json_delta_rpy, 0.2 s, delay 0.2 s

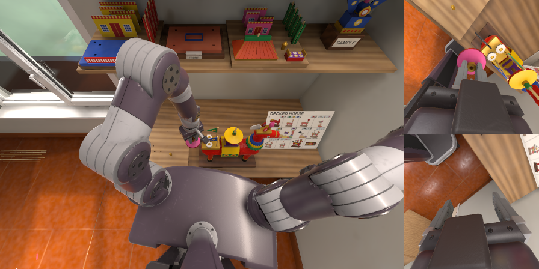R 217 -425 321, 2 -1 -100, 93 -36 2, 94. L 314 109 401, 1 0 -100, 64 -77 1, 21. Base. Camera 4 9 1073, 45 8 -89, 17 -99 0

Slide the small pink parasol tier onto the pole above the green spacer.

{"right": {"position": {"x": -0.1, "y": 0.4, "z": 0.2}}, "left": {"position": {"x": 17.0, "y": -40.1, "z": 19.7}, "grip": 0.19}}
